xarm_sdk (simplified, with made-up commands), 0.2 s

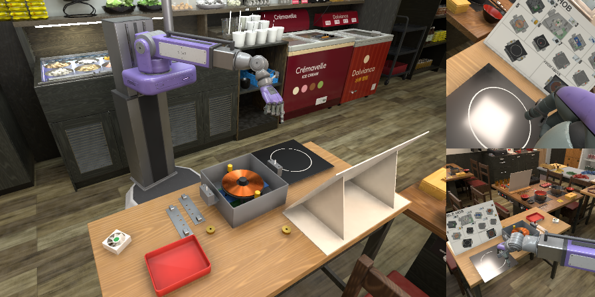R 692 164 154, 0 0 -100, 96 -27 0, 65, tips 15 -10 122, 16 103 119, 6 36 87, -9 32 79, -18 33 71. Base. Camera 1282 -738 668, -60 59 -54, 71 71 0
arm.set_servo_cartesian([692.0, 164.1, 154.3, 179.9, 0.1, 74.1])
arm.set_gripper_position(593)
arm.move_thumb(14.8, -10.1, 122.1)
arm.move_index(15.8, 103.4, 118.6)
arm.move_middle(6.0, 36.2, 87.1)
arm.move_ring(-8.8, 31.5, 79.4)
arm.move_little(-18.4, 32.9, 71.1)
base.move(0.0, 0.0, 0.0)

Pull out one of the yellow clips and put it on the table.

arm.set_servo_cartesian([691.5, 162.5, 154.9, 179.9, 0.0, 74.1])
arm.move_thumb(15.4, -10.2, 121.7)
arm.move_index(15.3, 102.9, 118.8)
arm.move_middle(6.0, 36.3, 87.7)
arm.move_ring(-8.7, 31.2, 78.9)
arm.move_little(-18.0, 32.9, 70.8)
base.move(20.3, -22.1, 0.1)
